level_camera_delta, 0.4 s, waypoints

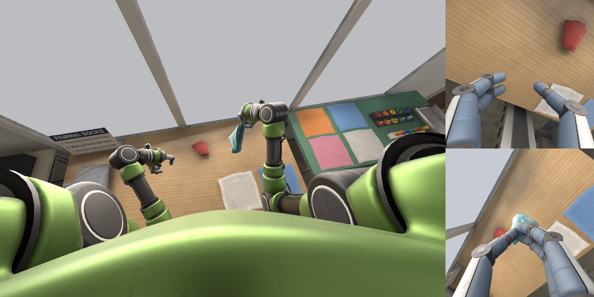R 114 629 424, -4 97 25, 79 19 -59, 0, tips 0 -9 146, 12 3 147, -12 5 148. L -291 721 224, 0 100 0, 84 0 54, 45, tips 0 32 145, 12 -31 146, -12 -31 146. Base. Head -5 66. Camera 1821, 0 91 41, 100 0 0

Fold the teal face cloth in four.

R500500500500500500500t500519490i500487494m500484493 L500500500500500500501t500500500i500500500m500500500 B500500500 E500500
